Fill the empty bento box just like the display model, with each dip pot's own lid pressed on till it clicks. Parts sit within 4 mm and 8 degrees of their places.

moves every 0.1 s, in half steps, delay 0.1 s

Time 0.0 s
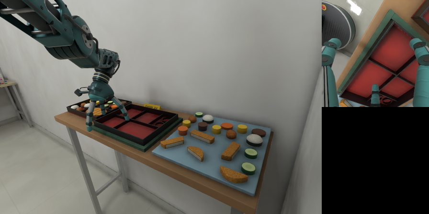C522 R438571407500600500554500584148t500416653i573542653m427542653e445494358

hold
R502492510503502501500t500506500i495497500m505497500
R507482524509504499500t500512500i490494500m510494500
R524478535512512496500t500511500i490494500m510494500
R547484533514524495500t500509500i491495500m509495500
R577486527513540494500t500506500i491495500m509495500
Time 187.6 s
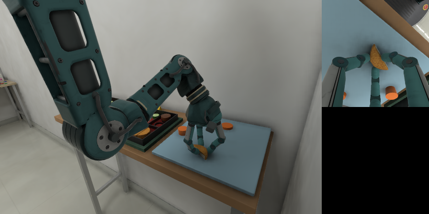C522 R525576357500600500415500553027t500479652i520512652m481511652e468533317

R488454508496490501500
R468464524493474501500
R446470541491456502500
R419478559488436502500
R401484571484422503500
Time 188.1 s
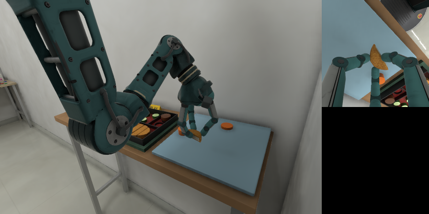C522 R518564361500600496407502537027t500479652i520512652m481511652e469533319

R392492576483414501500
R391494579483412501500
R390498578483412504500
R391502579483412504500
R390506578483412504500
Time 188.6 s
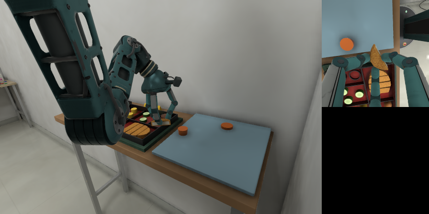C522 R492561380508598483407501464027t500479652i520512652m481511652e466533324

R389508579483414504500
R389512579483414504500
R393516575484416503500
R408518565487426503500
R426522552488442505500
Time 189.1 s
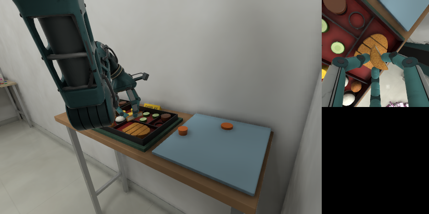C522 R462564401524595478464487407027t500479652i520512652m481511652e457529339

R455526533494464505500
R479532518498480504500
R492540506
R498546501
R502540499
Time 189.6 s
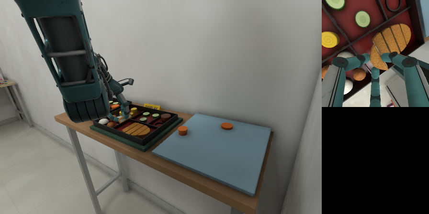C522 R453571408527594479488482402027t500479652i520512652m481511652e455528341

R502528499
R500514500
Rm505498498
hold
Rt500503499m505498498
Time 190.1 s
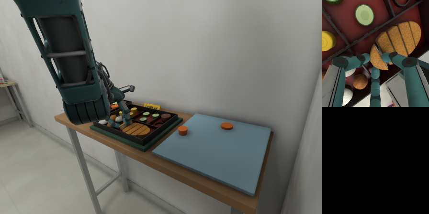C522 R453577407527594480488482402027t500479652i520512652m481511652e456529340

Ri496497498m504499498
Rt500501500i498499500m501500500
Rt500499500i501500500m499500500
Rt500499500i501501500m499501500
Rt500498500i502501500m498501500
Rt500497500m498501500
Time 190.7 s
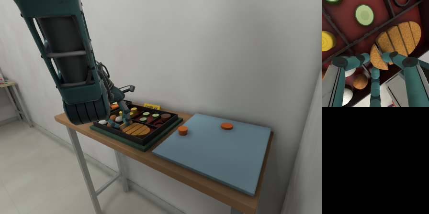C522 R453577407527594480488483402030t500477652i521512653m480512652e456529340

Ri502501500m498501500
Rt500497500m498501500
Rm498501500
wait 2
R503498497
R507496496
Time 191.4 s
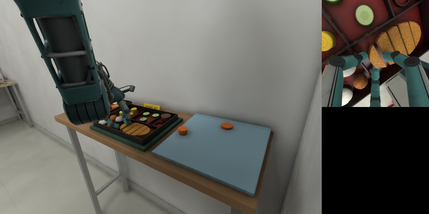C522 R453577407527594480488483402038t500473652i524514653m477513652e456529340

R510496494
R511496491
R508498494
R503494497
R500472500
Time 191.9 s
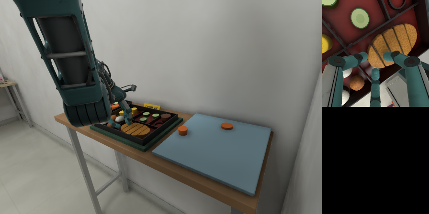C522 R455576406527594480488483402038t500473652i524514653m477514652e457529338

R500450500
R503446503500504500500
R511454507503512500500
R524468516506530500500
R538482526511550501500
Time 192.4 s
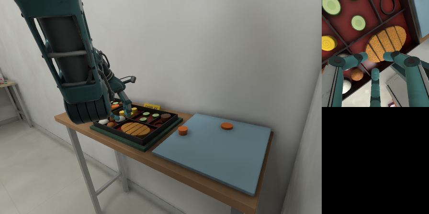C522 R456566407526594480484484403038t500473652i524514653m477514652e456528340

R552492537517570501500
R565498542521584503500
R570504545522590505500
R570508545524592503500
R569512547524592503500
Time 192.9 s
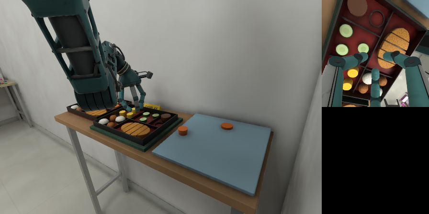C522 R469564416511598483430495429038t500473652i524514653m477514652e459525350

R566514546523588502500
R558516540520578502500
R547516531517564501500
R530514519511542501500
R516512510506522500500
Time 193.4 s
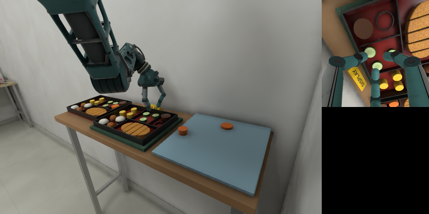C522 R485568427500600497400500493038t500473652i524514653m477514652e466518362

R505506503503508500500
hold
hold
hold
Rt500503500i497498500m502499500
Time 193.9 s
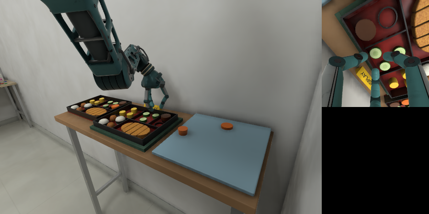C522 R487569428500600500400500503038t500473652i524514653m477514652e467517363

Rt500508500i493496500m507496500
Rt500512500i489494500m510494500
R500500500t500508500i493496500m508496500
Rt500504499i494497498m505497498
Rt500502500i498499500m502499500
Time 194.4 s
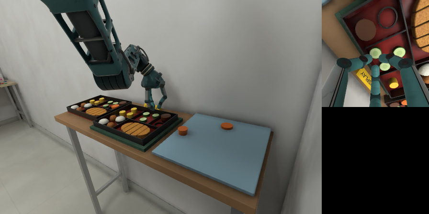C522 R487569428500600500400500503016t500484652i515508653m485508652e467517363

Rt500501500i498499500m501499500
Rt500504499i495497498m505497498
Rt500499500i499500500m500500501
Rt500503499i496498498m503498499
Rt500500501i501501501m499500501
Rt500502499i498499499m502499498
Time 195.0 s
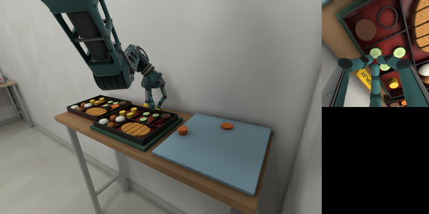C522 R487569428500600500400500503008t500487652i510506651m489506652e467517363

Rt500499501i502501501m499500501
hold
Rt500499501
R500504500
R500524500
R499544498
R499542498
R500526500
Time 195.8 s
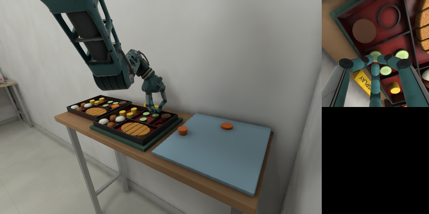C522 R487575428500600499400500503010t500486653i512507652m488507653e467517363

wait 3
R500504500
hold
hold
R497504497
R495504494
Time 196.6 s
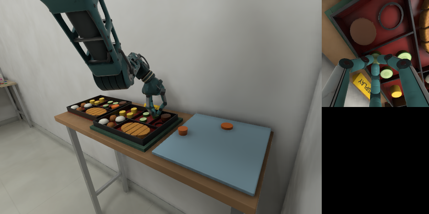C522 R487577428500600500400500503010t500487652i512507652m488507652e466517363

R494504490
R494504490
hold
hold
hold
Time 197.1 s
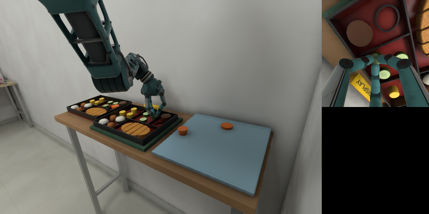C522 R486577427500600500400500503010t500487652i512507652m489507652e466518361

R499500498t500499500
R499492498m499501500
R500472500
R503452500
R506448498
R512458492
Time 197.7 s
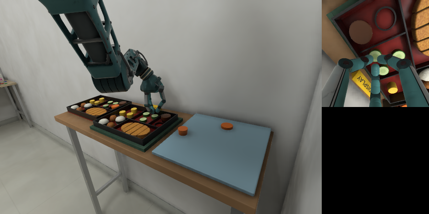C522 R486572427500600500400500503011t500486652i512507652m488507652e466518361

R531468484
R556474473
R583482461
R599488453
R605494448
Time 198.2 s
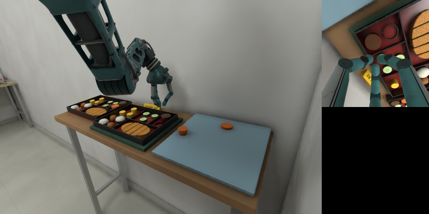C522 R496564421500600500400500503011t500486652i512507652m488507652e471520358

R606496449
R606500449
R606502449
R606508449
R606510449
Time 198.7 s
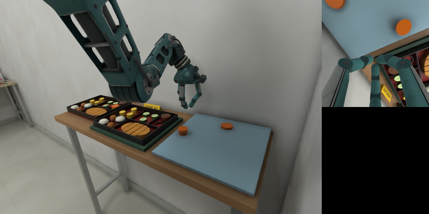C522 R527563407499600500400499503011t500486652i512507652m488507652e483523349

R606512449
R602516450
R589518456
R569520467
R543522479
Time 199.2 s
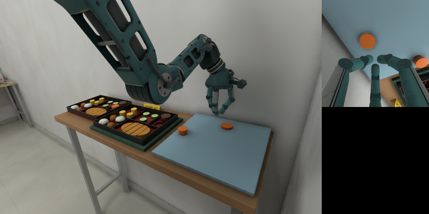C522 R550567395499600500400499503011t500486652i512507652m488507652e492522346

R521522490
R507514496
hold
hold
hold
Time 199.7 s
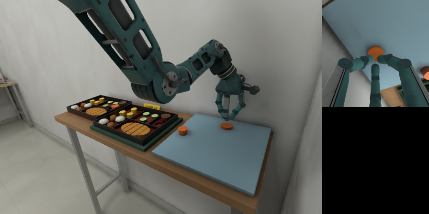C522 R556571392500600500400500503011t500486652i512507652m488507652e495521345

R499502498t500494500i506503500m495503500
R499504498t500488500i511506500m490506500
R500508500t500484500i514508500m486508500
R498512501t500487500i512507500m488507500
R500522500
R500534500
